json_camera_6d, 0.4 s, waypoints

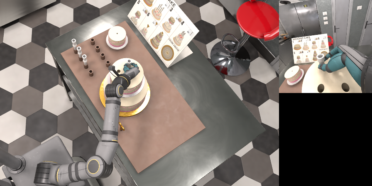R -47 -133 1444, -23 -50 84, 97 -20 15, 6, tips 14 26 105, 14 51 106, 6 38 53. Base. Camera 1570, 8 -38 -92
{"arm": {"position": [-0.047, -0.133, 1.444], "rotation": [-0.089, -0.845, -0.527, 0.969, -0.197, 0.152], "gripper": 0.006, "thumb": [0.014, 0.026, 0.105], "index": [0.014, 0.051, 0.106], "middle": [0.006, 0.038, 0.053]}, "base": [0.000, 0.000, 0.000]}

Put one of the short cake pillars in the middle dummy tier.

{"arm": {"position": [-0.047, -0.133, 1.445], "rotation": [-0.085, -0.845, -0.528, 0.966, -0.200, 0.164], "gripper": 0.010, "thumb": [0.014, 0.022, 0.105], "index": [0.013, 0.054, 0.106], "middle": [0.006, 0.038, 0.053]}, "base": [0.000, 0.000, 0.000]}
